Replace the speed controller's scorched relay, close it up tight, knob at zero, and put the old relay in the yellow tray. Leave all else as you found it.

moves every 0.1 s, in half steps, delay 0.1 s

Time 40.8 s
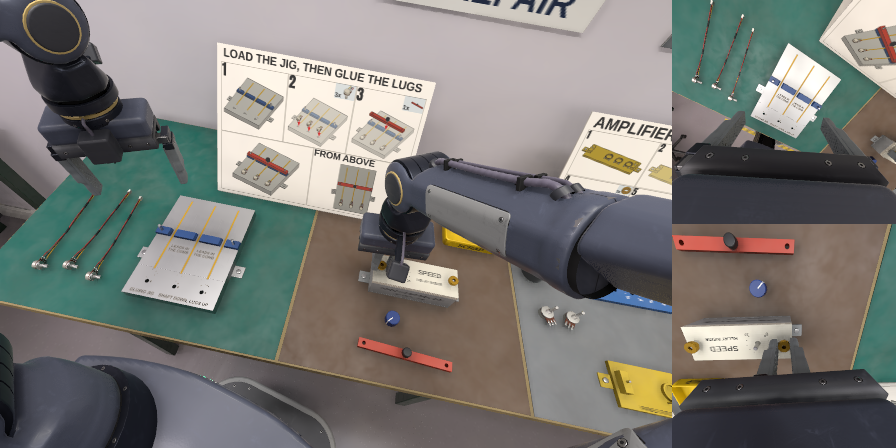C555 R529631312500600500400500493016e551528251 L430598328500600500597500525110e390507268

R498496501500390500500
R496496501500390500500e529524499
R496496501500390500500
R496496501501392502500
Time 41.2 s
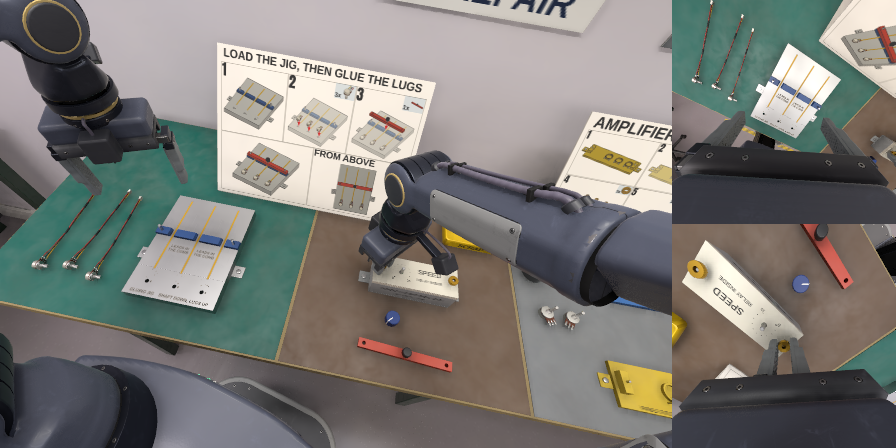C555 R529631312501600499436500424016e556532251 L430598328500600500597500525110e390507268

R496494501502390501500
R496494499501392502500
R496494499500390500500e527526499
R496494499500390500500
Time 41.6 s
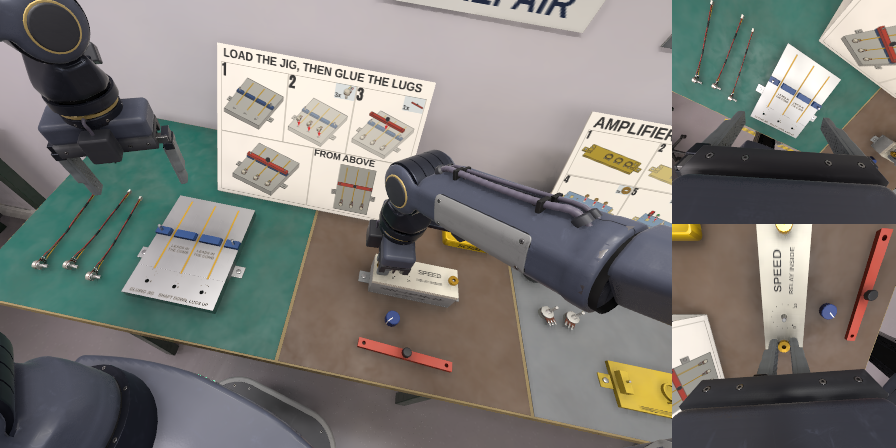C555 R529631312501600500510500401016e561537250 L430598328500600500597500525110e390507268

R496494499501390502500
R496494499501390502500
R495494497500390500500
R495494497500390500500e520528499
